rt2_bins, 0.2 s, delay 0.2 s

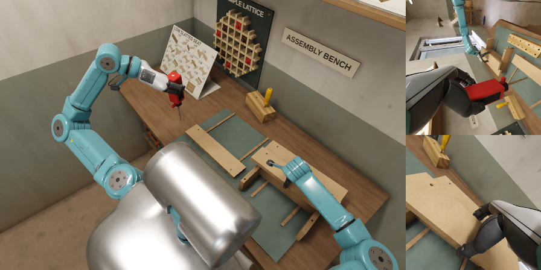R 556 -70 137, 0 0 -100, 100 -5 0, 73, tips 15 1 125, 24 89 126, 6 89 125. L 379 382 451, 79 5 -62, -7 100 0, 36, tips 16 -21 124, 24 -72 126, 6 -71 125. Base. Camera -25 -134 959, 47 44 -77, 69 -73 0

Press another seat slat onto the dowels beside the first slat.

0 128 128 126 128 128 128 99 128 128 128 128 128 128 128 128 128 128 128 128 128 128 128 201 128 128 128 128 128 128 128 128 128 128 128 128
